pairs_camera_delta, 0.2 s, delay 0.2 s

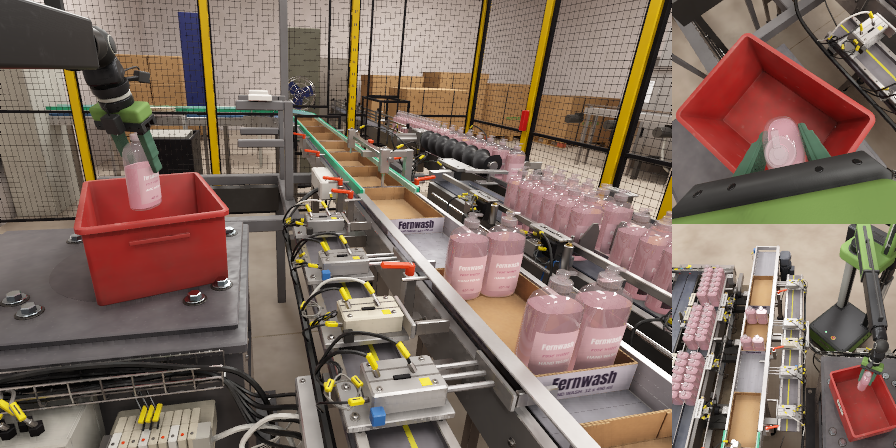R -434 -134 898, 5 75 66, 98 10 -18, 48. Camera 425, 3 -93 -36

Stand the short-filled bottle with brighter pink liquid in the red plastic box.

position x=-2 y=+45 z=+17 rotation rx=+0.1 ry=+0.0 rz=+0.0 grip=-6
